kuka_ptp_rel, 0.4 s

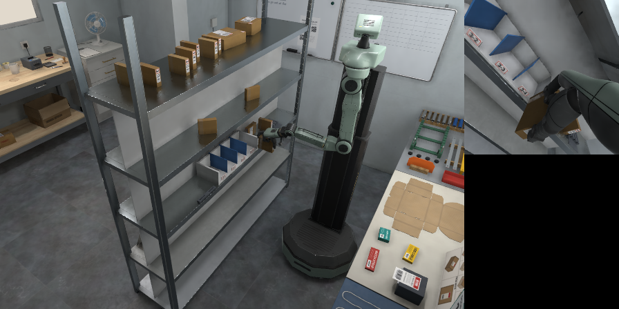R joints 77 -11 111 -23 -52 10, 124 -472 114, -25 -25 -94, 10 -97 23, 74, tips 15 1 150, 27 50 77, 4 138 148, -13 45 71. Torso joints 827. Base. Camera 1878 478 1440, -66 -47 -58, -59 81 1

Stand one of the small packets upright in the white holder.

PTP_REL {A1 1.97, A2 7.13, A3 -6.10, A4 2.76, A5 -1.74, A6 -2.63}
GRIP(59.6)
